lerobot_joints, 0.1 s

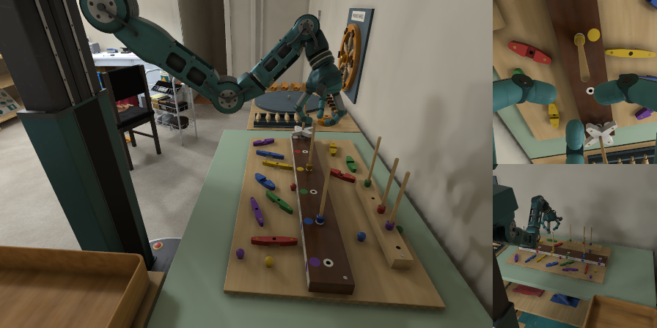R joints -11 45 90 -31 -105 -143, 600 45 186, 0 3 -100, -74 67 2, 39, tips 0 -28 137, 24 14 136, -24 14 136. Torso joints 644. Base. Camera 476 -694 476, -10 85 -51, 99 11 -1
{"j1.pos": -10.6, "j2.pos": 44.6, "j3.pos": 89.5, "j4.pos": -30.8, "j5.pos": -105.1, "j6.pos": -142.7, "grip.pos": 26, "thumb_x.pos": 0.0, "thumb_y.pos": -27.8, "thumb_z.pos": 136.6, "index_x.pos": 24.4, "index_y.pos": 14.1, "index_z.pos": 136.0, "middle_x.pos": -23.6, "middle_y.pos": 13.6, "middle_z.pos": 136.0, "t1.pos": 644.3, "forward.pos": 0.0, "left.pos": 0.0, "turn_left.pos": 0.0}

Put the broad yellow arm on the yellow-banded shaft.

{"j1.pos": -14.2, "j2.pos": 45.6, "j3.pos": 82.1, "j4.pos": -27.5, "j5.pos": -96.7, "j6.pos": -142.8, "grip.pos": 28, "thumb_x.pos": 0.0, "thumb_y.pos": -28.3, "thumb_z.pos": 136.6, "index_x.pos": 25.3, "index_y.pos": 14.8, "index_z.pos": 136.0, "middle_x.pos": -25.1, "middle_y.pos": 14.0, "middle_z.pos": 136.9, "t1.pos": 644.3, "forward.pos": 0.0, "left.pos": 0.0, "turn_left.pos": 0.0}
